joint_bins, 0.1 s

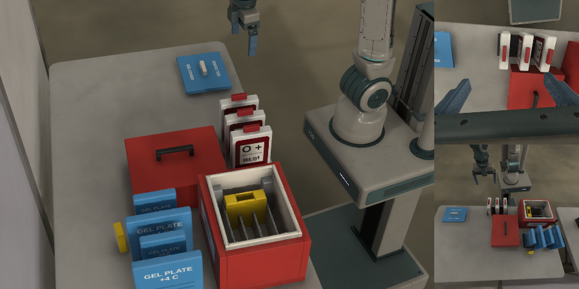R joints -3 -2 -45 114 -2 68 -42, 324 -255 395, 0 0 -100, 0 100 0, 110. Torso joints 525. Base. Camera 920 1054 1391, -26 -66 -70, -93 37 -1

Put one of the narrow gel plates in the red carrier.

128 128 128 128 128 128 129 255 128 122 128 138
